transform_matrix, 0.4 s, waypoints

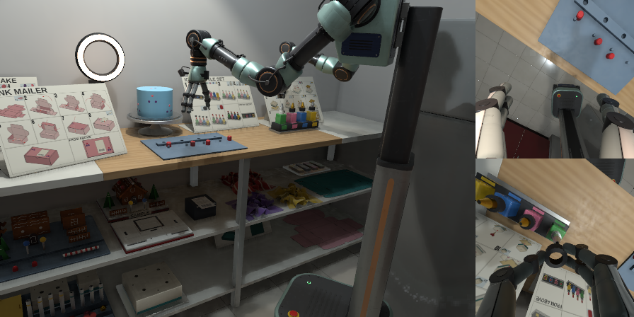R 493 -480 200, 1 2 -100, -4 100 2, 23, tips 0 -21 145, 12 20 146, -12 20 147. L 589 196 220, 0 0 -100, 0 -100 0, 126, tips 0 75 145, 12 -74 147, -12 -74 147. Base. Camera -117 1307 466, 41 -86 -32, -89 -45 6
right matrix: -0.999 -0.041 0.012 0.493 -0.040 0.999 0.018 -0.480 -0.013 0.018 -1.000 0.200; gripper: 0.023; thumb: 0.000 -0.021 0.145; index: 0.012 0.020 0.146; middle: -0.012 0.020 0.147
left matrix: 1.000 0.001 -0.001 0.589 0.001 -1.000 0.001 0.196 -0.001 -0.001 -1.000 0.220; gripper: 0.126; thumb: 0.000 0.075 0.145; index: 0.012 -0.074 0.147; middle: -0.012 -0.074 0.147
base: 0.000 0.000 0.000

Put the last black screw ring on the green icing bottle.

right matrix: -0.885 0.466 0.023 0.499 0.466 0.884 0.024 -0.486 -0.009 0.032 -0.999 0.191; gripper: 0.009; thumb: 0.000 0.000 0.136; index: 0.012 0.005 0.141; middle: -0.012 0.001 0.140
